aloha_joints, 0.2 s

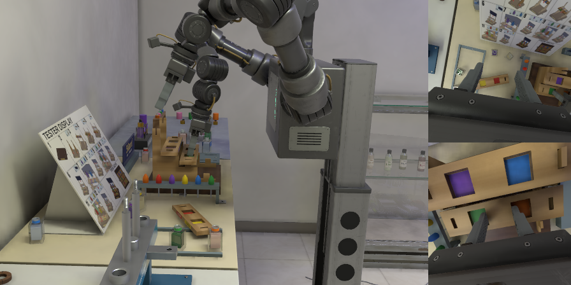R joints 119 1 -110 131 -66 0 37, 397 -53 113, 24 -1 -97, 0 -100 1, 46. L joints 152 44 -118 130 -72 20 -7, 457 291 331, 42 -1 -91, 0 -100 1, 62. Torso joints 712. Base. Camera 317 1530 529, 0 -97 -24, -100 -1 2
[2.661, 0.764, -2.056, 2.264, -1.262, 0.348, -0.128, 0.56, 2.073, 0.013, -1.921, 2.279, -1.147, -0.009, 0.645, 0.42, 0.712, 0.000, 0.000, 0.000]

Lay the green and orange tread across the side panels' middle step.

[2.662, 0.764, -2.055, 2.265, -1.262, 0.348, -0.128, 0.56, 2.061, 0.009, -1.928, 2.278, -1.147, -0.023, 0.647, 0.33, 0.712, 0.000, 0.000, 0.000]
